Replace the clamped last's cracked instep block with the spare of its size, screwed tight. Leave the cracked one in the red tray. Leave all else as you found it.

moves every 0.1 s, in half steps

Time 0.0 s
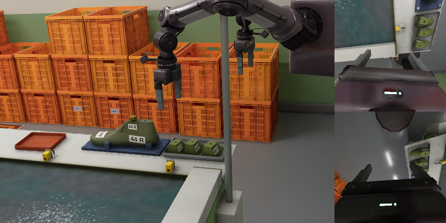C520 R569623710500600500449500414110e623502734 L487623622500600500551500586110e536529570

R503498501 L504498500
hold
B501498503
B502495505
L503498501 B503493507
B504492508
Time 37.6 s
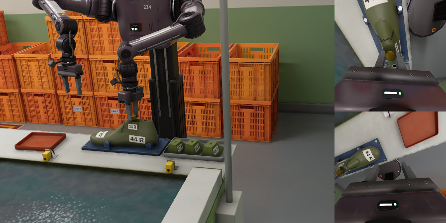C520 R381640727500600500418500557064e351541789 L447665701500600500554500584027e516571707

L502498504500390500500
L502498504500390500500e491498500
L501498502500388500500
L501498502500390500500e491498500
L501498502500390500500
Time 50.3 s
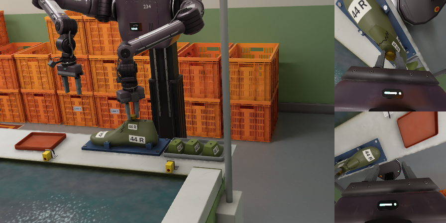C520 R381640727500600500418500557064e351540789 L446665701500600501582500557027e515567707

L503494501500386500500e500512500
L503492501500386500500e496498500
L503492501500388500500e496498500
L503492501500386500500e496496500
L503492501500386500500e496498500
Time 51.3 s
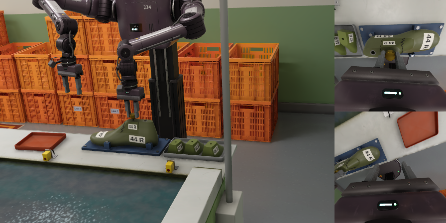C520 R381640727500600500418500557064e351541789 L446663701500600499406500534027e516572707

L503500501503436501500
L503500503500478500500
hold
L502498504
hold
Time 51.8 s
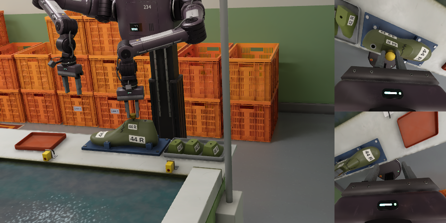C520 R381640727500600500418500557064e351541789 L447664701500600500400500505027e517577707

hold
L501498502
hold
L502496504
hold
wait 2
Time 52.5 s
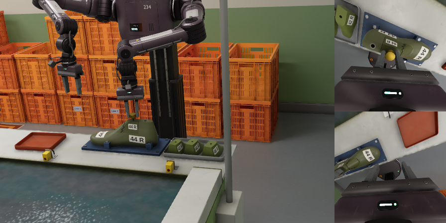C520 R381640727500600500418500557064e351541789 L446663701500600500400500506027e517577707

L502486499501508502500
L502472499501520502500e496470495
L503460501500532500500e493446494
L502450504500542500500e491430495
L502446504500546500500e491424500
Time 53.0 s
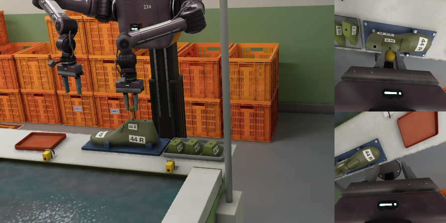C520 R381640727500600500418500557064e351541789 L446654701500600500406500533027e517566706

L505448502500550500500e489420505
L514452496500562500500e495422509
R504498500500502500500 L526460490500574500500e509440509
R518502496500508500500 L544484485500582500500e527468506
R534506489500518500500 L558506478500586500500e535482504
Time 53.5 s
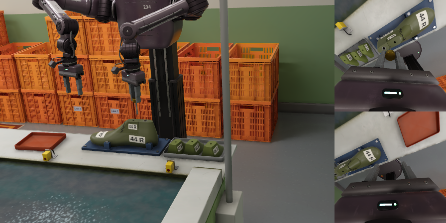C520 R383640727500600500421500561064e351541788 L453646699500600500447500585027e520548708

R560514477500534500500 L565514475500588500500e543496503
R583520469500548500500 L565516473500588500500e543498503
R594522466501554502500 L565518475500590500500e537494505
R598524465500556500500 L564514476500590500500e536488508
R598524465500556500500 L564514478500590500500e536496508
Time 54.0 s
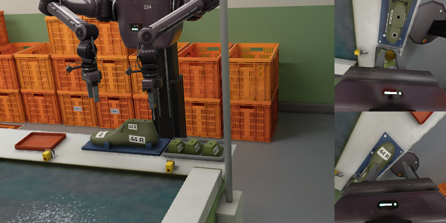C520 R407647717500600500458500591064e362546771 L471651691500600501530499595027e533545710

R594522466500556500500 L562514477500590500500e540508506
R594524466498556501500 L562514477500590500500e542518505
R594524464498556501500 L562516477498588501500e545528506
R595524464499558498500 L562516477498588501500e545530508
R592526465499556498500 L562514477499590498500e539526509
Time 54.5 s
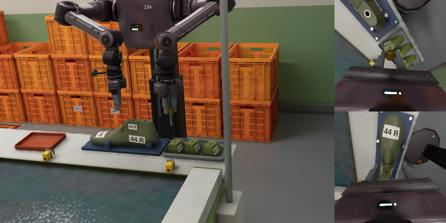C520 R434654706500600500511500599064e381556754 L488655684500600500592500540027e546550712

R577542472500548500500 L562514477499590498500e535520510
R561556479498536501500 L560514477500590500500e534524511
R533560490498520501500 L557514476500588500500e529516511
R508556499 L552514479498582501500e525516511
R495544502 L540518486498564501500e516520506
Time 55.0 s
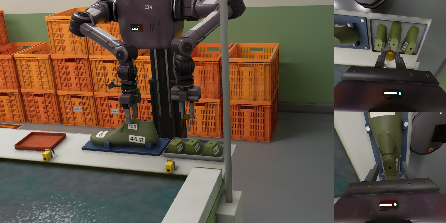C520 R445669702499600501533500594064e396568748 L505661677500600500592500461027e556555716

R495530504499500498460 L525524493499540498500
R497514503499500498460 L512524497499520498500
R497504503500500500460 L504522500500508500500
L499512503
R499498503498500501460 L500502504
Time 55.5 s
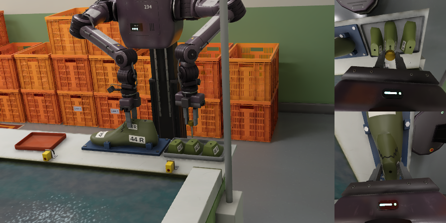C520 R445672702499600501533500594048e397570748 L507666676500600500586500448027e557558716

R500498504497500499460
R500498504500500500490
R499498503500500500490
R499498503500500500490
hold
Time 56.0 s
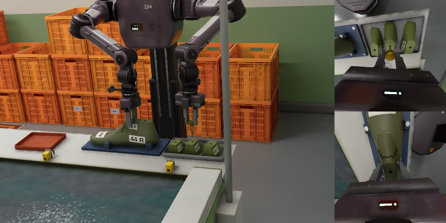C520 R445672702500600500533500594047e396570748 L507666676500600500586500449027e557558716

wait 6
L497496503
R497496503
hold
L497498503
hold
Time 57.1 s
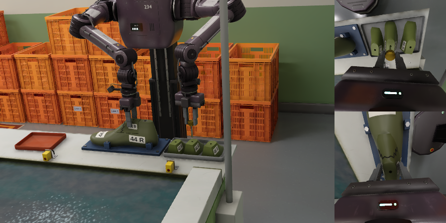C520 R445672702500600500533500594047e396570748 L507666676500600500586500449027e557558716

L499498503
R499494503 L500502500
R499488503 L499508498
R499484503 L497512499
R499484503 L497512499
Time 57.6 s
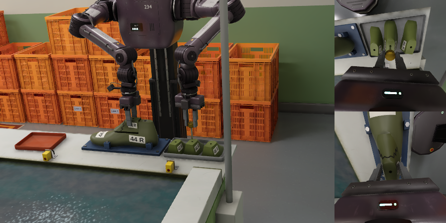C520 R445670702500600500533500594047e396569748 L507668675500600500586500449027e556559715

R500484504 L498508501
R500484504 L499504503
L499504503e499516498
L499506503e499520498
L502506504
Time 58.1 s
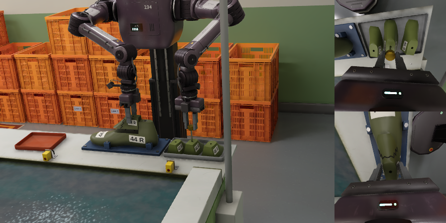C520 R445668702499600500533500594047e395568748 L507671675500600500586500449027e556562715

L499502503
hold
hold
L499498503
hold
R495496504 L499500503
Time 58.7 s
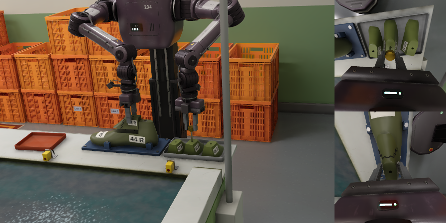C520 R445668702500600500533500594047e395568748 L507672675500600500586500449027e555563715

R486488508 L499510503
R474480512 L499524503
R455482516 L499534503
R435486521 L497538503
R415490525 L499530503
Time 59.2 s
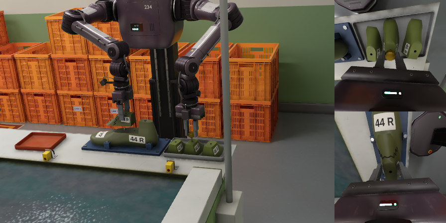C520 R435664705500600500533500594047e385565752 L507680675500600500586500449027e553567714

R400494527 L499516503500500500528
R395496530e431486542 L500506504
R395496530e436482544
R397494529
R396496527
